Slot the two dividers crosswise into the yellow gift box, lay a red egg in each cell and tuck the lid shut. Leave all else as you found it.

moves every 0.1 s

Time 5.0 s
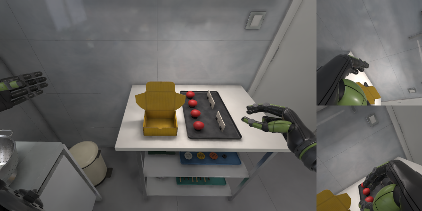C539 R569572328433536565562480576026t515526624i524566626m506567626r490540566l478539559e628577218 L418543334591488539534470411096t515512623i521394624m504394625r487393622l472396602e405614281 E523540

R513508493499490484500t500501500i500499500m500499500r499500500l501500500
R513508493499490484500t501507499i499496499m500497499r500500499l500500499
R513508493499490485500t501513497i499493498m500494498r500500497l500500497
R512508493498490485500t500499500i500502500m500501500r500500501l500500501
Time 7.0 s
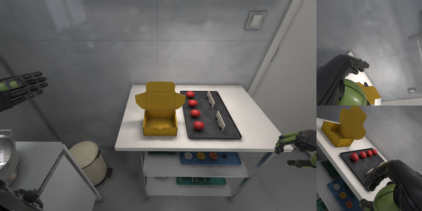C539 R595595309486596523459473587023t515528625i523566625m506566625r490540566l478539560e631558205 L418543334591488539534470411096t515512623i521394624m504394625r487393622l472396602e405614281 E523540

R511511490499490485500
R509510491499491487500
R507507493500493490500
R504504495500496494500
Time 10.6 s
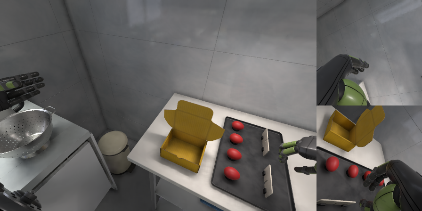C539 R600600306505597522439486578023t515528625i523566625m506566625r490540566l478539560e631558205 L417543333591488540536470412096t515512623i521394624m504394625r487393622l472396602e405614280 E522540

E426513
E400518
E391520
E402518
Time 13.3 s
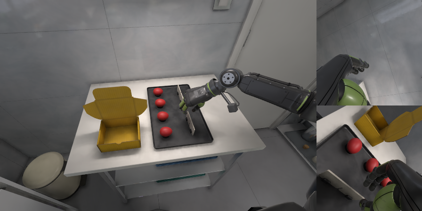C546 R537619360498597526401500489023t515528625i523566625m506566625r490540566l478539560e612564300 L373541268551488585580470448096t515512623i521394624m504394625r487393622l472396602e394612218 E487546

R499520498
R500518500
R500515500
R500511499e498501502
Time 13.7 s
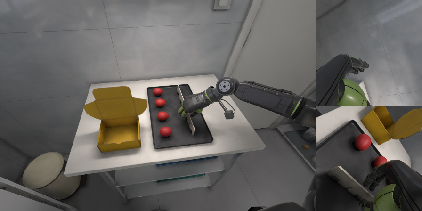C546 R536628359496597526401500488023t515528625i523566625m506566625r490540566l478539560e612568300 L373541268551488585580470448096t515512623i521394624m504394625r487393622l472396602e394612218 E487546

R500506499
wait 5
R501499499
hold
hold
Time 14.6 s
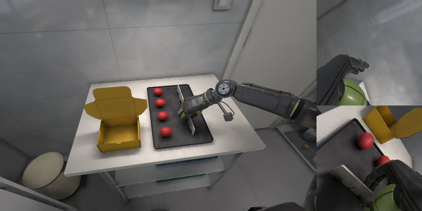C546 R536630359496597526401500488023t515528625i523566625m506566625r490540566l478539560e612567300 L373541268551488585580470448096t515512623i521394624m504394625r487393622l472396602e394612218 E487546

hold
Rt500507500i500496500m500495500
hold
Rt500506500i500496501m500495500
Rt500506500i500496501m500495500
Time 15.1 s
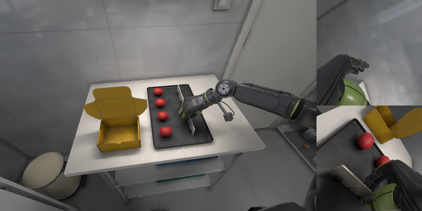C546 R536630359496597526401500488011t515535625i523562626m506560626r490540566l478539560e612567300 L373541268551488585580470448096t515512623i521394624m504394625r487393622l472396602e394612218 E487546

Rt500505500i500495500m500495500
Rt500505500i500493500m500495500
Rt500501500i500493500m500495500
Rt500500499i500493499m500495499
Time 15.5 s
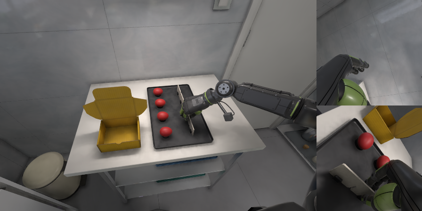C546 R536630359496597526401500488002t515538625i524555626m506555626r490540566l478539560e611567300 L373541268551488585580470448096t515512623i521394624m504394625r487393622l472396602e394612218 E487546

Rt501507498i500498499m500499499
Rt501512496i499498498m500498498r500500497l501500498
Rt501513496
Rt501511497i499497498m500497498r500500497l501500497
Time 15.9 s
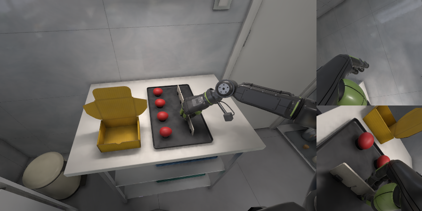C546 R536630359496597526401500488000t515540624i523554625m506554625r490540564l479539558e611567300 L373541268551488585580470448096t515512623i521394624m504394625r487393622l472396602e394612218 E487546

Rt501509497r500500497
R500492500r500500497l501500497
R500479500i499496499r500500497
R500469503500504500500
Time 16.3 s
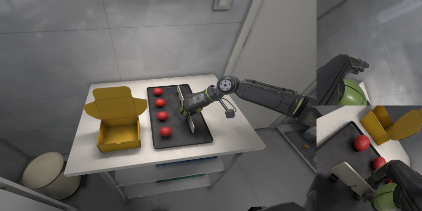C546 R536624359497597526401499489000t515541624i524555625m507555625r490540560l479539555e612566300 L373541268551488585580470448096t515512623i521394624m504394625r487393622l472396602e394612218 E487546

R500465509500511500500m499495498r500501497l500500498
R500469513500516500500
R501477515500517500500
R501485516499518500500i499495498m500496498r500501498l500501499
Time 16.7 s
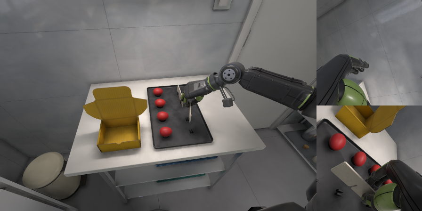C546 R537613366503597525401500512000t515541624i523555625m506554625r490540558l479539553e612562300 L373541268551488585580470448096t515512623i521394624m504394625r487393622l472396602e394612218 E487546

R500489517500518500500
R500492516500518500500
R500494516500518500500r499501499l500501499e495493507
R500496516500518500500e494496507
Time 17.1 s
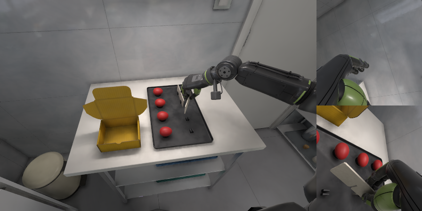C546 R537609373510597523408500539000t515540624i523554625m506554625r490542556l478541551e610559303 L373541268551489585580470448096t515512623i521394624m504394625r487393622l472396602e394612218 E487546

R500496516500518500500e492500508
R501498516500518500500e492499508
R501501516501518500500
R500501516501518500500
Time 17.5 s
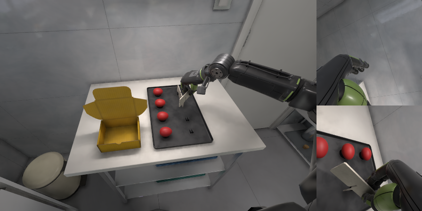C546 R537610380516597520422500563000t515540624i523554625m506554625r490542556l478541551e607560307 L373542268551488585580470448096t515512623i521394624m504394625r487393622l472396602e394612218 E487546

R500501516500518500500
R501502516500518500500
R501503517501518500500
R500504516501518499500
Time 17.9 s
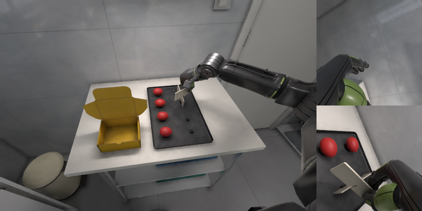C546 R538611387520597515439500579000t515540624i523554625m506554625r490542556l478541551e601561311 L373542268551488585580470448096t515512623i521394624m504394625r487393622l472396602e394612218 E487546

R501504516501518499500
R501504516501518500500
R501504516500518500500
R501504516500518500500
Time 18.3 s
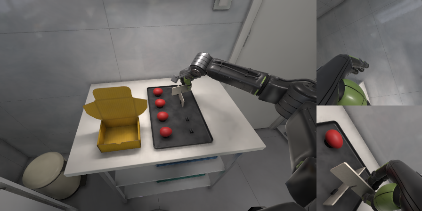C546 R538614395524597508467500594000t515540624i523554625m506554625r490542556l478541551e593563317 L373542268551489585580470448096t515512623i521394624m504394625r487393622l472396602e394612217 E487546

R501504516501518500500
R501503513501515500500e481500510
R501502509500511499500e484499508
R501500505500507499500e490498505
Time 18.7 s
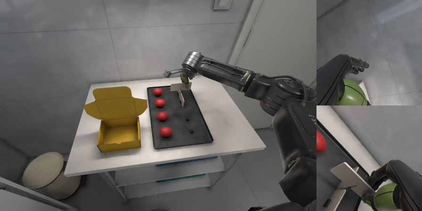C546 R538616400526597503487501599000t515540624i523554625m506554625r490542556l478541551e585563321 L373542268551489585580470448096t515512623i521394624m504394625r487393622l472396602e394612217 E487546

R500500501501503500500
R501499500
hold
hold
hold
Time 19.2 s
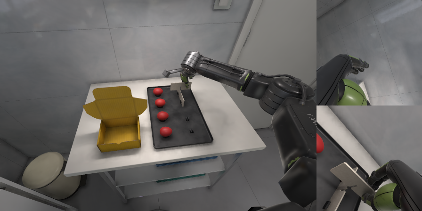C546 R538615400526596503488500599000t515540624i523554625m506554625r490542556l478541551e584563321 L373541268551488585580470448096t515512623i521394624m504394625r487393622l472396602e394612217 E487546

R503504497503498501500
R505508495506496501500t500509497i500496499r500501500l500501500
R505511496505497500500
R502511498
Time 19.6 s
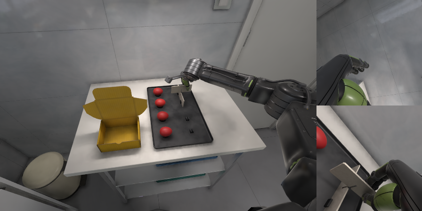C546 R539620399525596510485494599000t515540624i524554626m506554625r490543556l478542551e588565319 L373541268551488585580470448096t515512623i521394624m504394625r487393622l472396602e394612218 E487546

R500512499501500501500
R500512499
R501511499
R501510500
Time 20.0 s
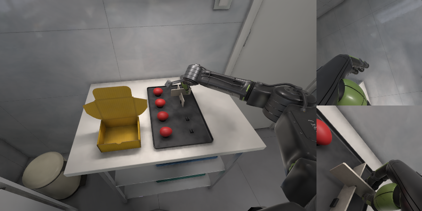C546 R539625399524596511485493599000t515540624i524554626m506555625r490543556l478542551e588568319 L373541268551488585580470448096t515512623i521394624m504394625r487393622l472396602e394612217 E487546

R501510499
R501510499
R501509500
R500508499
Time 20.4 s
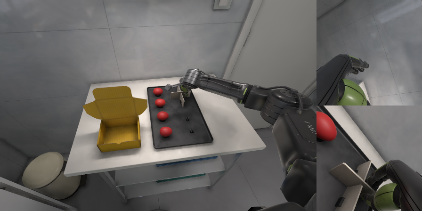C546 R540630399524596511485493599000t515540624i524554626m506555625r490543556l478542551e587570318 L373541268551488585580470448096t515512623i521394624m504394625r487393622l472396602e394612217 E487546

R500504499
hold
R501499499
hold
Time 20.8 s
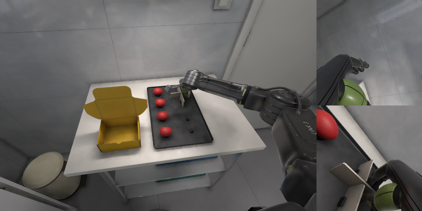C546 R539631399525596511485493599000t515540624i524554625m506555625r490543556l478542551e587571318 L373541268551488585580470448096t515512623i521394624m504394625r487393622l472396602e394612217 E487546

Rt500506498i499497499m500497499
Rt500502500i500499500m500499500
Rt500499500i500501500m500501500
Rt500497500i500503500m500503500
Rt500495500i500505500m500505500
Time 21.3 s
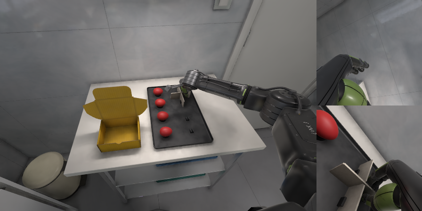C546 R539630399524596511485493599002t515539625i524556626m506556625r490543556l478542551e587571318 L373541268551488585580470448096t515512623i521394624m504394625r487393622l472396602e394612217 E487546

Rt500488500i500511500m500511500r500499502l501498502
Rt500491500m500508500r500498506l500499503
Ri500505500r500500505l501498505
Rr500499503l500499503
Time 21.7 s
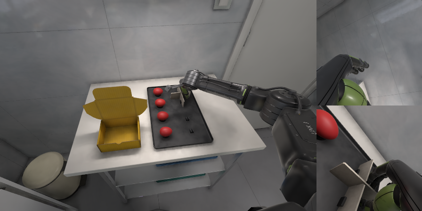C546 R539631399525596511485493599021t515529625i524565626m506565625r490541560l478541554e587571318 L373541268551488585580470448096t515512623i521394624m504394625r487393622l472396602e394612217 E487546

Rr500500502
R501497499i499500500r500500502l500500502
R501488499r500500502
R501477499500501500500r500500502
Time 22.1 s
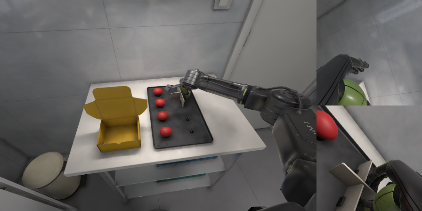C546 R539629399524596511485493599022t515528624i524566626m506566625r490541564l478540557e587570318 L373541268551488585580470448096t515512623i521394624m504394625r487393622l472396602e394612217 E487546

R500470500500507501500r500500502l501500502
R498468500500513502500e493486506
R497471500500516503500r500499501
R498476501500518504500
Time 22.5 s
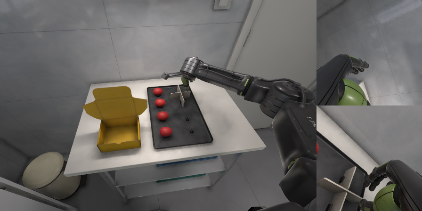C546 R539616400523597507501493600022t515528624i523566626m506566625r490541566l479540559e585565321 L373541268551488585580470448096t515512623i521394624m504394625r487393622l472396602e394612217 E487546

R498481501500518504500
R498484499500518503500
R499486499501518503500l500499500
R499488499501518503500
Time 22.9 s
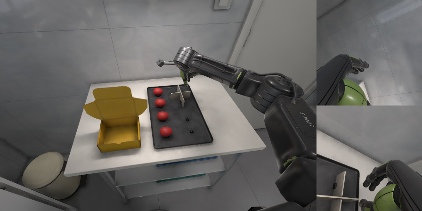C546 R537609400519598502530493595022t515528624i523566626m506566625r490540566l479539559e579563323 L373541268551488585580470448096t515512623i521394624m504394625r487393622l472396602e394612217 E487546

R498492498500518503500
R498495498500518503500
R499498498501518503500
R499500497501518503500e484499504
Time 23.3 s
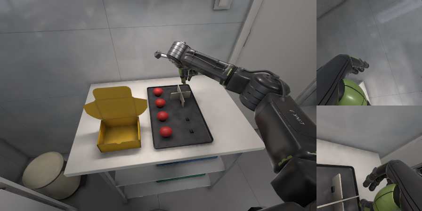C546 R536607399514599498555494583022t515528624i523566626m506566625r490540566l479539559e571563326 L373541268551488585580470448096t515512623i521394624m504394625r487393622l472396602e394612217 E487546

R499503496501518503500
R499505496502518503500
R500507495502518503500
R500508495501518503500
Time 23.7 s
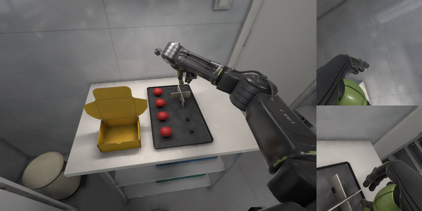C546 R535610397508600497576496565022t515528624i523566626m506566625r490540566l479539559e565564327 L373542268551488585580470448096t515512623i521394624m504394625r487393622l472396602e394612217 E487546

R500509495501518502500
R499509495502518502500
R499510495502518502500
R499511494502518502500
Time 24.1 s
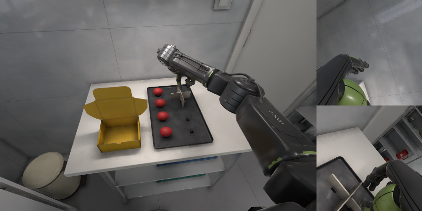C546 R534614395504600497591497541022t515528624i523566626m506566625r490540566l479539559e558567327 L373542268551488585580470448096t515512623i521394624m504394625r487393622l472396602e394612217 E487546

R499510494502518503500e486502500
R500509494502517503500
R500507496501513502500
R500506497501509501500
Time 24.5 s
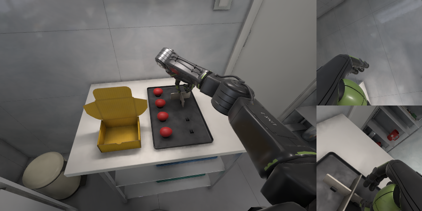C546 R533619393500600499599500517022t515528624i523566626m506566625r490540566l479539559e553568327 L373542268551488585580470448096t515512623i521394624m504394625r487393622l472396602e395612217 E487546

R501502498501505500500
hold
R501499499
hold
R501501499
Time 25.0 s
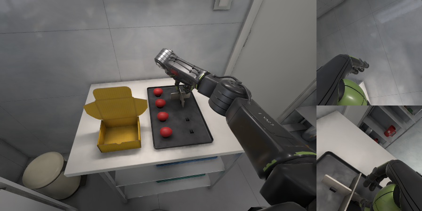C546 R533620393500600500599500513022t515528624i523566626m506566625r490540566l479539559e552569327 L373542268551488585580470448096t515512623i521394624m504394625r487393622l472396602e395612217 E487546

R501511498
R500521497
R500522498
R501517499500500501500
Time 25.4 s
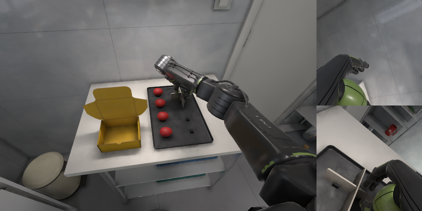C546 R533627392501600500599499513022t515528624i523566626m506566625r490540566l479539559e551572326 L373542268551488585580470448096t515512623i521394624m504394625r487393622l472396602e395612217 E487546

R501509499
hold
hold
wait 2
Rt500505500i500494500m500495500
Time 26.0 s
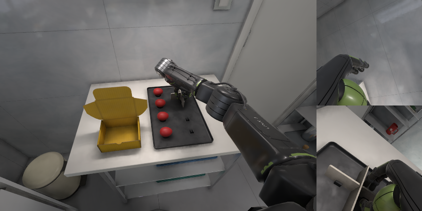C546 R533630392500600500599500513022t515528625i523565626m506566625r490540566l479539559e550573326 L373542268551488585580470448096t515512623i521394624m504394625r487393622l472396602e395612217 E487546

hold
Rt500505500i500494500m500495500
Rt500505500i500494500m500495500
Rt500505500i500494500m500495500
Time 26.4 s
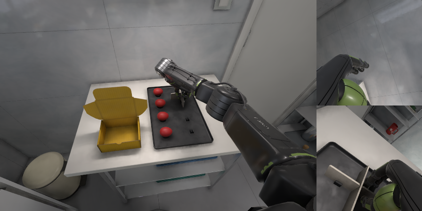C546 R533630392500600500599500513008t515535625i523557626m506558625r490540566l479539559e550573326 L373542268551488585580470448096t515512623i521394624m504394625r487393622l472396602e395612217 E487546

Rt500505500i500493500m500495500
Rt500505500i500494499m500495500
Rt500505500m500495500
Rt500504498m500499499
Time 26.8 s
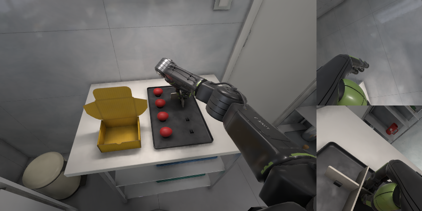C546 R533630392500600500599500513000t515538625i524553626m507553626r490540566l479539559e550573326 L373542268551488585580470448096t515512623i521394624m504394625r487393622l472396602e395612217 E487546

Rt501508497i499495498m500499498r500501498l500501498
Rt501509496i498494498m499498498r500500497l501500497
Rt501509497i498493498m499497499r500500497l501501497
Rr500500497l501501497
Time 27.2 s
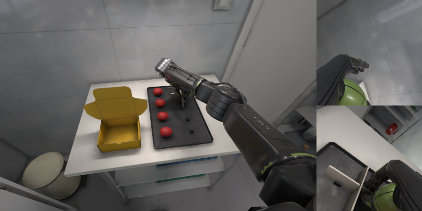C546 R533630392500600500599500513000t515539624i524553626m506554625r490540563l479540556e550573326 L373542268551488585580470448096t515512623i521394624m504394625r487393622l472396602e395612217 E487546

Rr500500497
Rr500500497l500500498
hold
Rr500501497l500500498
R501492499500499500500
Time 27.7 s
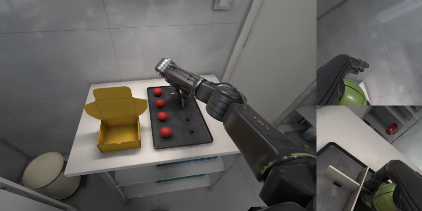C546 R533630392500600500599500513000t515539624i524553626m506553625r490540559l479540553e550573326 L373542268551488585580470448096t515512623i521394624m504394625r487393622l472396602e395612217 E487546

R501479499
R501470497501495502500r500501498l500501499
R501468493502488504500e533490502
R503473490503484505500
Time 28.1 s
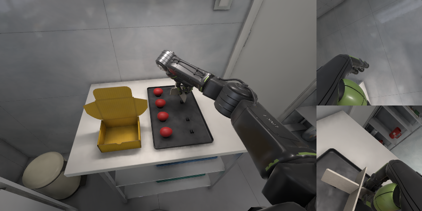C546 R533619391497600502598503522000t515539624i524552626m506554625r490542556l478541552e559570326 L373542268551488585580470448096t515512623i521394624m504394625r487393622l472396602e395612217 E487546

R503480488503483505500r499501499l500501499
R501485487503483505500
R499487487503482505500
R499489486503482505500
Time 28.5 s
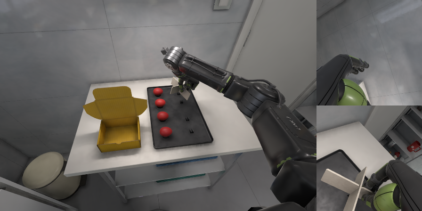C546 R532611386489599505588508547000t515539624i524552626m506554625r490542556l478542551e574569324 L373541268551488585580470448096t515512623i521394624m504394625r487393622l472396602e394612217 E487546

R499490484503483505500
R499490482502483505500
R498490481502482504500
R496490479503482504500
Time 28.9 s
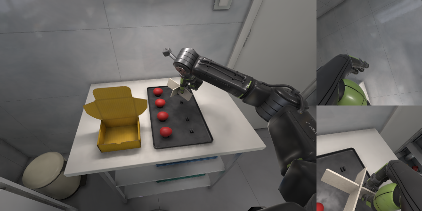C546 R531607379481598505571510569000t515539624i524552626m506554625r490542556l478542551e586570319 L373541268551488585580470448096t515512623i521394624m504394625r487393622l472396602e394612218 E487546

R495490476503482504500
R494490473502482503500e523495488
R492490470502482503500
R488490467502482502500
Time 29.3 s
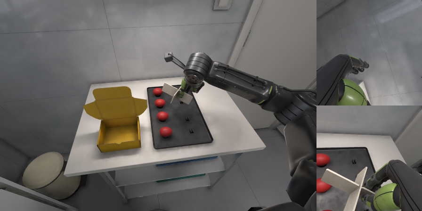C546 R527602367475597503549510587000t515539624i524552626m506554625r490542556l478542551e596569314 L373542268551488585580470448096t515512623i521394624m504394625r487393622l472396602e394612218 E487546

R484492464502482500500
R477493463502482499500
R470495462502482498500
R463499465502483496500
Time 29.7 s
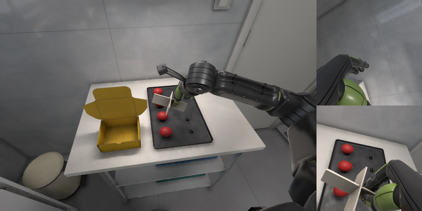C546 R516600351476597500523506597000t515539624i524552626m506554625r490542556l478542551e596569314 L373542268551488585580470448096t515512623i521394624m504394625r487393622l472396602e394612218 E487546

R458502470502485495500e466502519
R453505475502487494500e456501522
R451508480501489493500e449503521
R450511485501490493500e445504517
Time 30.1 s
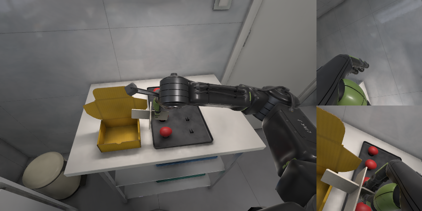C546 R496602340485599498503502600000t515539624i524552626m506554625r490542556l478542551e577570323 L373541268551488585580470448096t515512623i521394624m504394625r487393622l472396602e394612218 E487546

R450512489501491493500e444503512
R451513493502492493500e444500508
R453513496502493493500
R461512497501495495500
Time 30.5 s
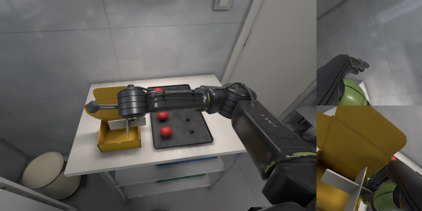C546 R477607337495600499492501600000t515539624i524552626m506554625r490542556l478542551e553571327 L373542268551488585580470448096t515512623i521394624m504394625r487393622l472396602e395612218 E487546

R473507498501497497500
R486504499501498499500
R496501500
hold
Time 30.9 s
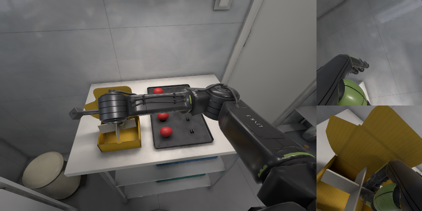C546 R467611336500600500487500599000t515539624i524552626m506554625r490542556l478542551e545571326 L374541268551488585580470448096t515512623i521394624m504394625r487393622l472396602e395612218 E487546

hold
hold
R501502501504503502500
R501506502508506503500
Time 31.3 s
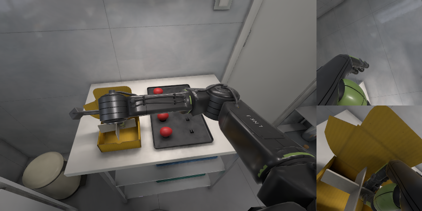C546 R467611337499600502489498599000t515539624i524552626m506554625r490542556l478542551e545572326 L373541268551488585580470448096t515512623i521394624m504394625r487393622l472396602e395612218 E487546

R501510502507506503500
R501514501505504502500
R501518501503502501500
R501519500e500507498
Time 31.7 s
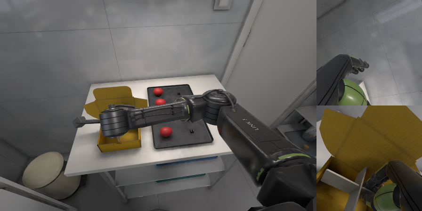C546 R466618338496599510496490599000t515539624i524552626m506554625r490542556l478542551e545576325 L373541268551488585580470448096t515512623i521394624m504394625r487393622l472396602e395612218 E487546

R502517500
R502515500
R501514499
R501513499
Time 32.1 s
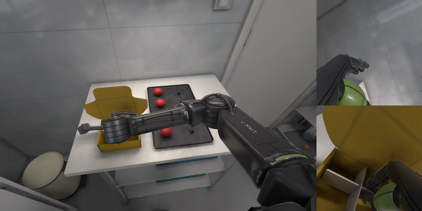C546 R467625338496599510496490599000t515539624i524552626m506554625r490542556l478542551e545579324 L373541268551488585580470448096t515512623i521394624m504394625r487393622l472396602e394612218 E487546

R501511500
R501509500
R501505499
R501501499
